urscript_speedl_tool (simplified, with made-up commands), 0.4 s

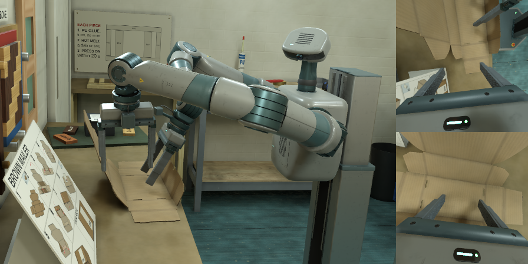R -128 518 1442, -47 88 -11, -25 -1 97, 104. L -162 406 1204, 1 98 19, 97 -5 24, 110. Base. Camera 551, 2 25 97, 100 -6 0

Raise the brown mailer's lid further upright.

right: speedl(in_tool([-0.035, -0.011, 0.007, 0.00, 0.27, 0.00]), a=5)
right: rq_move(48)
left: speedl(in_tool([0.179, -0.062, 0.026, -0.02, 0.00, 0.00]), a=5)
left: rq_move(35)
set_base([0.000, 0.000, 0.000])
